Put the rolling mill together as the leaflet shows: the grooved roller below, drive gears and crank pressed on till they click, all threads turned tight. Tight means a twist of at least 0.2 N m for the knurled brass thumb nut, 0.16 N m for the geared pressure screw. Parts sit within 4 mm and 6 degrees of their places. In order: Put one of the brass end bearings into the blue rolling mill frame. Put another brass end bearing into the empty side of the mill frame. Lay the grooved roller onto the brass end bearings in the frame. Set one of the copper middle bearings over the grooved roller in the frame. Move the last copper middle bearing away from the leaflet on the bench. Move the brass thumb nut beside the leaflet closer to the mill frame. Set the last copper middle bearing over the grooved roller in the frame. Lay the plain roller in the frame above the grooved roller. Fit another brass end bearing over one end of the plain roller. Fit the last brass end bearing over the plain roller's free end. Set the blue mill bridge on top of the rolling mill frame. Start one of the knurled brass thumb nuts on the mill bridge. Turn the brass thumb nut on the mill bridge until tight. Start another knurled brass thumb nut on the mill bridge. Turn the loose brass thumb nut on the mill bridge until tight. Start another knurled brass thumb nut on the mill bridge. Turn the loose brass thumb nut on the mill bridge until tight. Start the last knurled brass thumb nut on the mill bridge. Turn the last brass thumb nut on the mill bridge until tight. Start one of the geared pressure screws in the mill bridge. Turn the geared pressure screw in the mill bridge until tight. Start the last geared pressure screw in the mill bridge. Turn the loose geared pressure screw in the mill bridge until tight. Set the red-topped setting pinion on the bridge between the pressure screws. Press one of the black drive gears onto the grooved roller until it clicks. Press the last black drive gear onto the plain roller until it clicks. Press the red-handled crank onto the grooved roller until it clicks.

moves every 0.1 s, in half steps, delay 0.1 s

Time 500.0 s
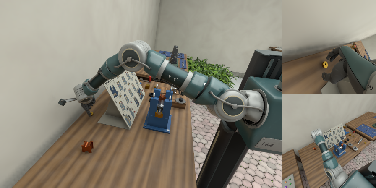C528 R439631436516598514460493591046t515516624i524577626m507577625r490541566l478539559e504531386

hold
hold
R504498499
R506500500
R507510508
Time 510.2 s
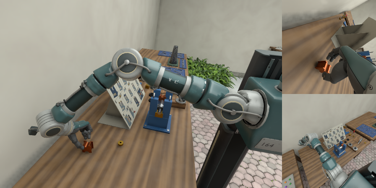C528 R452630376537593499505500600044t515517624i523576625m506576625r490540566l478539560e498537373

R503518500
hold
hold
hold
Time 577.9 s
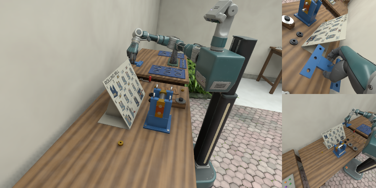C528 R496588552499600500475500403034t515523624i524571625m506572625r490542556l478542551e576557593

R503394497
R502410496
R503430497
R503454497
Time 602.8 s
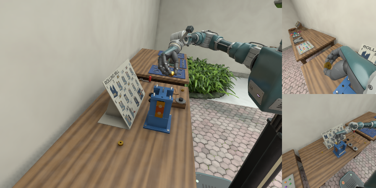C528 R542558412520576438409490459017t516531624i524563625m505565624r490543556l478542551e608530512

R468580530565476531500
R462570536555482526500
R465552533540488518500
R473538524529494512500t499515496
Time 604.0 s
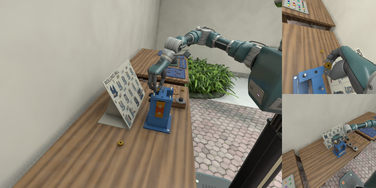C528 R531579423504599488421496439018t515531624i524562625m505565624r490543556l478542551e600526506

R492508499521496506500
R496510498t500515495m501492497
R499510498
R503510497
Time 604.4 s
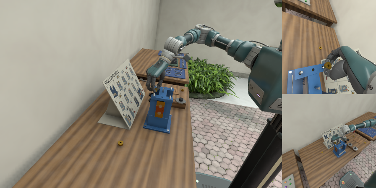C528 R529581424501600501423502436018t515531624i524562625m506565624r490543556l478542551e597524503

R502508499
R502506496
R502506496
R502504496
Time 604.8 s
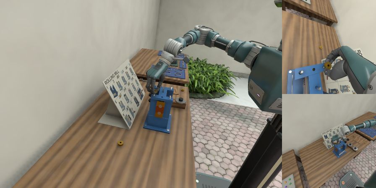C528 R529583424501600501423502437018t515531624i524562625m507565624r490543556l478542551e597525503

R503506497
hold
hold
hold
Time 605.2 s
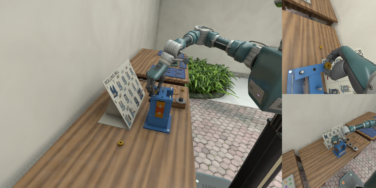C528 R529585424501600501423502437018t515531624i524562625m507565624r490543556l478542551e597525503

R502502496t502519493i499493498m499490496r500500501e499496498
R500508497t504531486i498486495m499484493r500499501l500500501
R500510497t505537481i497483494m499481491
R502510496t505537481i497483494m499480491
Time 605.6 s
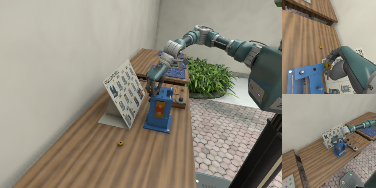C528 R529586424501600501423502437016t515532623i524562624m506565624r490543556l478541551e597525503

R502506496r500501499l501500499
hold
R500498497497510503500t504537482m500481491
R500498497495522504500t504535483i498484494m500482492
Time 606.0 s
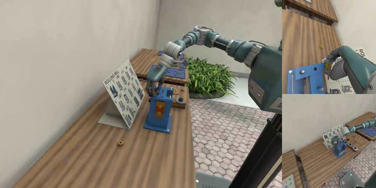C528 R529587424501600501422501437016t516532624i523561625m505564624r490543556l478541551e596526503

R502498499497538503500t503534485i498486495m500483493
R500498497498554501500t503532486i498487495m499484493
R500498497501576502500t502530487i498488496m499485493e476502479
R500498497501596502500t502527489i498489497m499486494
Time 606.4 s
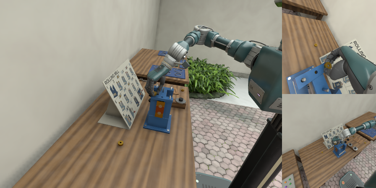C528 R529587424500600498407499463016t516532624i524562625m506565625r490543556l478541551e596525503

R500496497501608502500t502526489i498489496m500486494
R500496500500612500500
R500496500500612500500
R502494499501612502500t502528488i498488495m500485493
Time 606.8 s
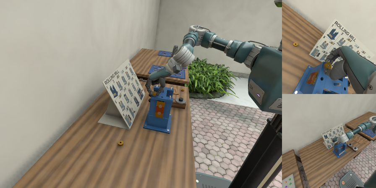C528 R528587424500600498410501544016t516532624i524562625m506565625r490543556l478541551e583525489

R503494497503612500500t502529487i498487495m500484493e446476411
R504494499502612499500e457440399
R504492499502612499500t502531486i498485495m499483492e468432400
R504492499501612502500e476458415
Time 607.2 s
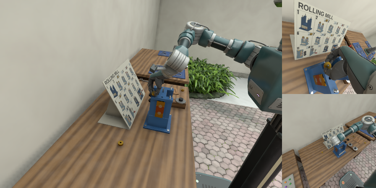C528 R528587424500600498459502591016t516532624i524562625m507565625r490543556l478541551e576520475

R504492499500612500500e478488429
R506492498500612500500t501530487i496486495e479522452
R506494498500610500500
R509494498499610498500t501528488i497487495m498484493
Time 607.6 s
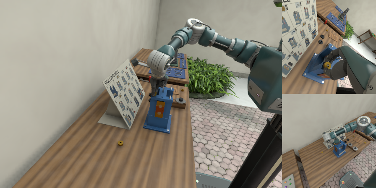C528 R528587424499600499536501593016t516532624i524562625m507565625r490543556l478541551e571516460

R509494498499610498500m498485493
R509494495499612498500
R509494495498612501500i497488496
R509494495497612500500
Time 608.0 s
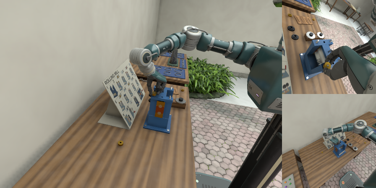C528 R528587424500600500591501541016t518531624i524562625m506564624r490543556l478541551e569524458

R509494495497610500500
R508496493497610500500t499529488m500488494e520508559
R506496492498612501500
R505496493498612501500
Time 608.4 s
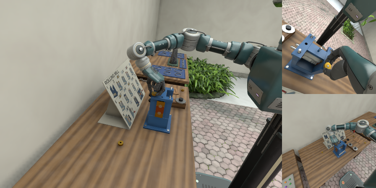C528 R528587425499600500590500456016t517530624i523561625m506563624r490543556l478541551e573527472

R505496493497612500500
R505498493496612501500t499529488i499490496
R502498493497612503500
R502498493498612501500e564470574
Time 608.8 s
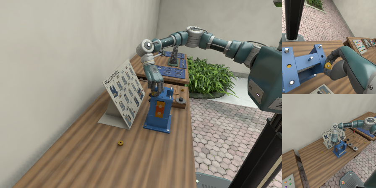C528 R528587425500600500541499409016t515530624i523561625m506563624r490543556l478541551e581526485

R502498493500614503500
R500498494500610503500t502530487m500486494
R500496494497574503500t503531487i498490497
Rt504532486m499485493
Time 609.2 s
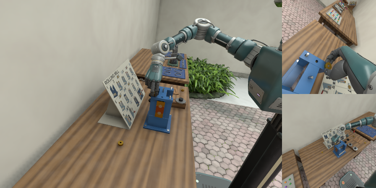C528 R529587424501600500467500405016t513531624i523560624m506565624r490543556l478541551e592516497

hold
R500498497500500503500t505531487m499485493
hold
Rt504530487
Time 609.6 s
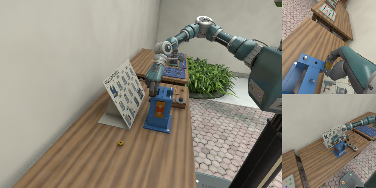C528 R529587424500600499461499408016t514531624i523561625m505564624r490543556l478541551e594513497

Rt503524491i499492497m500488495
R500498497500498503500t501510497i500497499m500495498
R500498497500494503500t500499500i500501500m500501500
R500498497498482501500
R500498497500466500500t499499500i499502500m500502500
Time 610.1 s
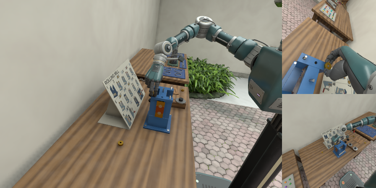C528 R529587424500600499464499407020t515529624i524562625m506565625r490543556l478541551e594514498

R500498497500436500500t499499500i500502500m500503500
R500498497501406502500t499495499i500506500m500505500r500499501l500500501
R499498496498388501500t500493499i500507500m500506500r500498504l500499503
R500498494500384500500t500494500i500506500m500503501r500499503l501497504
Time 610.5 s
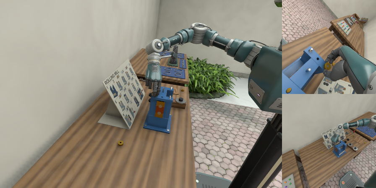C528 R528586424499600499513499401027t514525624i523566625m506569624r490543556l478541551e589522495

R502498496500384500500t501498501r500498506l501498505
R503496497500384500500r500499504l500499503
R502496499500384500500r500500504l500500502e447506400
R502498499503384500500r500500503l500500502
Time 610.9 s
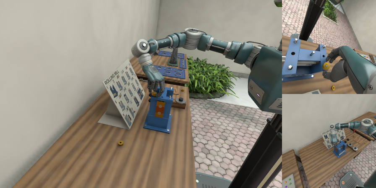C528 R528586424499600498581499441034t515522625i523571625m506571625r490541562l478539556e576528478

R503498497503384500500
R503498497503386500500r500500502l501500502e478482426
R503498497503386500500r500500502l501500502e487462437
R502496499503386500500e496446447
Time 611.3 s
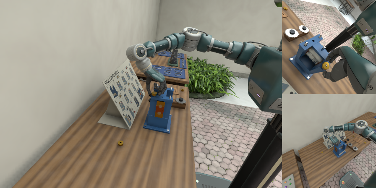C528 R528586424499600498599501517034t515522625i523571625m506571625r490541565l479539558e570526462

R503498497503386500500r500499501l500500501
R502498499501386502500e508454488
R502500499500386500500
R502498499500386500500
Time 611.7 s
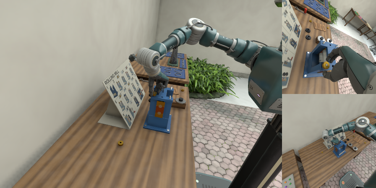C528 R528586424499600498555502583034t515522625i523571625m506571625r490540566l479539560e570516456

R503500497500386500500
R502500499501386502500
R502500499501388502500e527482561
R502500499500388500500
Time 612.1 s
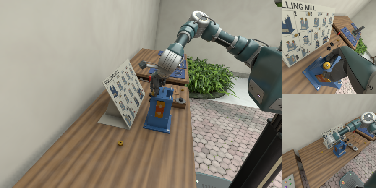C528 R528586424499600498478501597034t515522625i523571625m506571625r490540566l479539560e574508462

R503502500500388500500
R503502500501386502500
R502500499501386502500
R502502499502386499500
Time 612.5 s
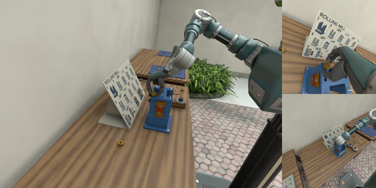C528 R528587424500600499414500552034t515522625i523571625m506571625r490540566l479539560e582506478

R500502500502390499500e557512578
R501502502500394500500
R500502500499408498500
R500502500499422498500
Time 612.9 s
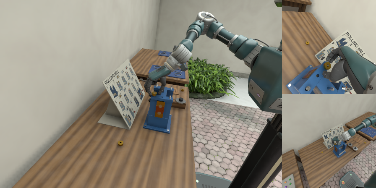C528 R529587424500600500403500478034t515522625i523571625m506571625r490540566l479539560e593508494

R499502498499432498500
R500502500498442501500
R500500500498466501500
Re503502503
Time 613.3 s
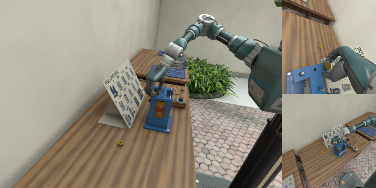C528 R528587424499600498422498437034t515522625i523571625m506571625r490540566l479539560e597512500

hold
hold
R502498496t500505500i500497500m500496500
Rt500511500i500491500m500490500
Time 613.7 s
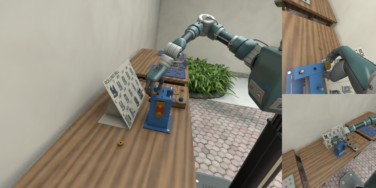C528 R528587424500600498423499437034t515522625i523571625m506571625r490540566l479539560e597511499

R503498497500504500500t500506499i500498500m500498499
R503500497500512500500t501518495i499492498m500492497r500500498l500501498
R502498496500526500500t503531487i498487495m500487493r500500497l501500497
R502498496500542500500t505539481i498481493m499481492l501500497
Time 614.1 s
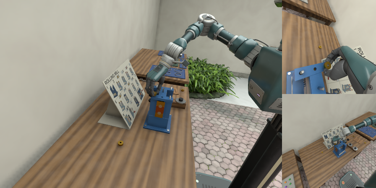C528 R529587424500600498418499443018t515531624i523564625m506565624r490540565l479539558e597510498

R502498496501562502500t505537482r500500497l501501497e486514493
R500496494501578502500t505537482i498482494m499481492r500500497l501500497e476540497
R499496496498592501500r500500497l500500498
R499496496500604500500r500500497l500500498
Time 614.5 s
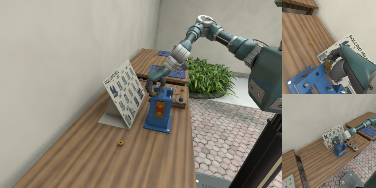C528 R529587424500600498402500482016t515532624i524563624m505564624r490540562l479540555e595512497

R500496494501610502500r500500497l500500498
R500494494501614502500t505535483i497484494m501483492l500501498e439488415
R502494496500614500500t505534484i497486494r500501498l500501498e443486404
R502494496502614499500t505532486i498486495m500484493
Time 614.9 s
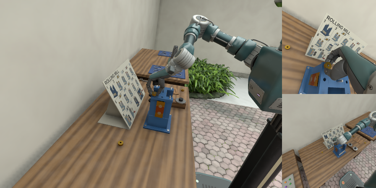C528 R528587423499600498417501556016t514532624i524562625m506564625r490540559l479540553e584512484

R503494495502614499500t505531486i498487495r500501499l500501499e455504412
R503494495500614500500m499484493r499501499l500501499
R503494495500614500500t505530487
R503494495499614498500t505529487r499501499e475512435
